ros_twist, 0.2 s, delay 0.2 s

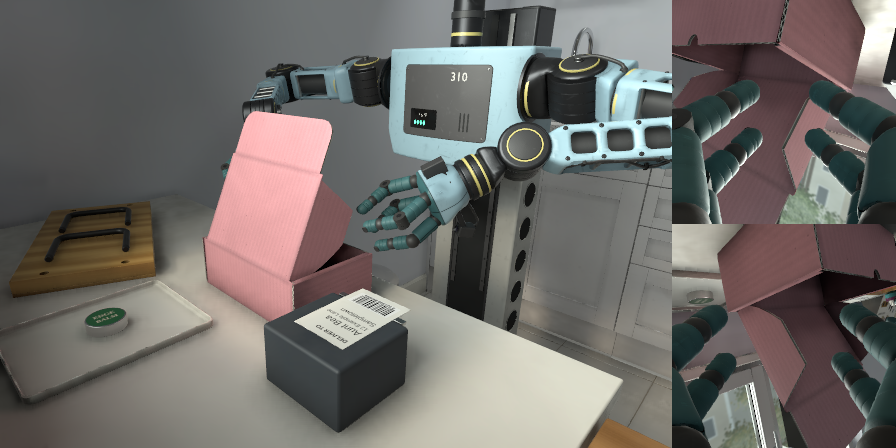R 464 -164 131, 56 66 -50, -68 71 19, 70, tips 19 -43 131, 19 43 131, -19 42 131, -19 -43 131. L 463 123 129, 62 -62 -47, 60 77 -22, 30, tips 19 23 131, 19 -23 131, -19 -23 131, -19 23 131. Base. Camera 936 524 348, -66 -67 -33, -71 70 0

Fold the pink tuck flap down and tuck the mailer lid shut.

right_twist: {linear: {x: 0.107, y: -0.020, z: 0.038}, angular: {x: -1.37, y: -0.15, z: 0.68}}
right_gripper: {position: 0.070}
right_thumb: {thumb_x: 0.000, thumb_y: 0.000, thumb_z: 0.000}
right_index: {index_x: 0.000, index_y: 0.000, index_z: 0.000}
right_middle: {middle_x: 0.000, middle_y: 0.000, middle_z: 0.000}
right_ring: {ring_x: 0.000, ring_y: 0.000, ring_z: 0.000}
left_twist: {linear: {x: 0.000, y: 0.041, z: 0.100}, angular: {x: 0.37, y: -0.60, z: -0.73}}
left_gripper: {position: 0.030}
left_thumb: {thumb_x: 0.000, thumb_y: 0.000, thumb_z: 0.000}
left_index: {index_x: 0.000, index_y: 0.000, index_z: 0.000}
left_middle: {middle_x: 0.000, middle_y: 0.000, middle_z: 0.000}
left_ring: {ring_x: 0.000, ring_y: 0.000, ring_z: 0.000}
cmd_vel: {linear: {x: 0.000, y: 0.000}, angular: {z: 0.00}}
